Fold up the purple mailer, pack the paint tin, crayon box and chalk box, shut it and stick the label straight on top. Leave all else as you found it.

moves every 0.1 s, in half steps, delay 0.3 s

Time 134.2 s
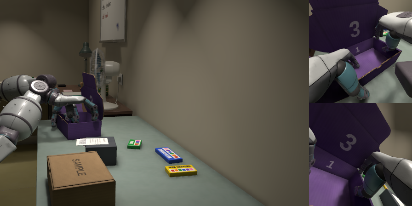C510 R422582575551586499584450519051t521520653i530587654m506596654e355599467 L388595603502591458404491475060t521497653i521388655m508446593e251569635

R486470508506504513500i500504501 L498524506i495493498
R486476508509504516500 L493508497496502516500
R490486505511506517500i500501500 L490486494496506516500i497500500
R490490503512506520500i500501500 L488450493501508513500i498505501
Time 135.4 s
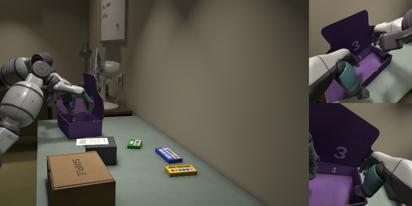C510 R413571577520597514598479504050t522523653i530593655m506594654e347600485 L383568608501598479401498484061t521497653i521387655m508446593e254556645

R496498500505502508500 L493480517513506490500
R498500499 L497492507506504496500
hold
L500504500500500500500
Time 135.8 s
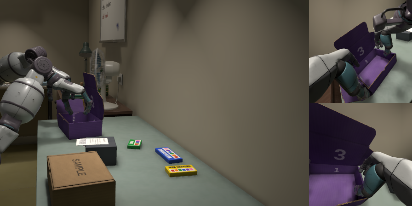C510 R411570577512597520599488500050t522523653i530593655m506594654e345600489 L381560613511599493401511492061t521497653i521387655m508446593e248553648

L500502500
hold
hold
R498500499 L500500500
L498498499
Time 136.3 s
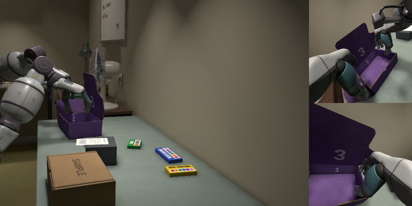C510 R411570577512597520599488500050t522523653i530593655m506594654e344600490 L381560614512599494401511493061t521497653i521387655m508446593e248553648

R498500499
hold
L499502497
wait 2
Lt500503500i502497500m500500508
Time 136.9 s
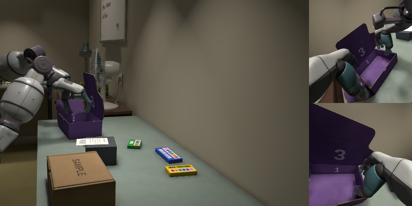C510 R410570577512597520599488500050t522523653i530593655m506594654e344600490 L381560613512599494401511493061t521497653i521387655m508446593e247553649

Lt500508500i504491500m498490533
Lt500513499i507487500m497459555
Lt500513498i507488499m497433551
Li505493499m499440528
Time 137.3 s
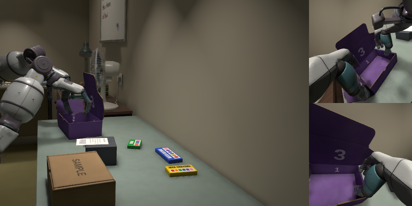C510 R410570577512597520599488500050t522523653i530593655m506594654e344600490 L381560613512599494401511493065t521500654i523383655m508446604e247553648

Lt500505499i502497499m501465508
Lm501483500
hold
Lm500494499
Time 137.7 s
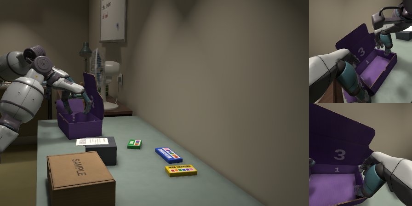C510 R410570577512597520599488500050t522523653i530593655m506594654e344600490 L381560613512599494401511493117t521513652i530372654m505379655e247553648

R499502502t500502500i500497500m500498500 L501500503t500493501i500501500m500502499
R498504512499492502500t500504500i500495500m500495500 L502500505501500498500t500489502i500505500m500507500
R496510526497484503500t500504500i500495500 L504500506501500496500t500487501i500507500m500510500
R497516540494476504500t500504500i500494500m500495500e520494504 L505500508504500495500t500489500i500506498m500511500
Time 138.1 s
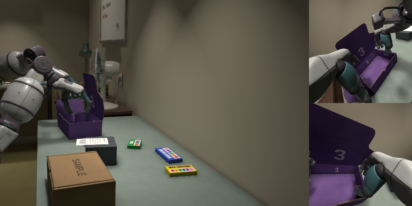C510 R410570577512597520599488500050t522523653i530593655m506593654e344600490 L381560613512599494401511493119t521513652i530374655m506371654e247553648

R498526551493470506500t500503500i500496500m500496500e545488490 L506500513504500495500t500489500i500504498m500511500
R501544552495470507500t500503500e566484463 L507500516505500493500t500489500i500505499m500511500
R502564544495472507500t500499500m500501500e565484448 L509500516505502493500t500489500i500507500m500511500
R506578530497480507500t500504499i500496499m500499499e533494453 L508498514505502493500t500489500i500510500m500511500
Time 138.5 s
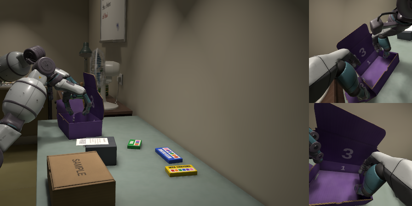C510 R409573585506598517598491516038t522528653i530586655m506587654e349599490 L382560615515599496401515493093t521497653i530384655m506384654e246553648

R506578517500488506500t499500500i501500500m500499500e503504465 L506498513505500493500t500489500i500510500m500511500
R501566509501494503500t500501500i500499500m500500501 L505498510504500495500t500490500i500511500m500511500e494496504
R499546502t500505499i500497499m500499500 L503498508503500497500i500511500m500505500
R500522500t501511498i500493498m500497499 Lt500499500i500505500m500505500
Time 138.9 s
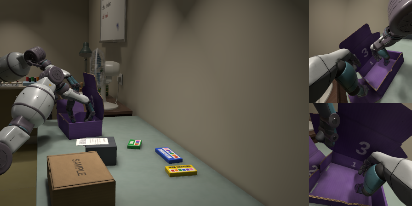C510 R410588592499599514595497531034t522530653i530583654m506586654e358597481 L384560619520598499402520494068t521484653i529394655m506398654e245553648

R501508498500500500500t500499501i500502500m500499500 Lt500499500i500505500m500503500
Rt499497501 Li500502500m500501500
Lt501490498i500507499m500503499
Lt500499500i500502500m500501500
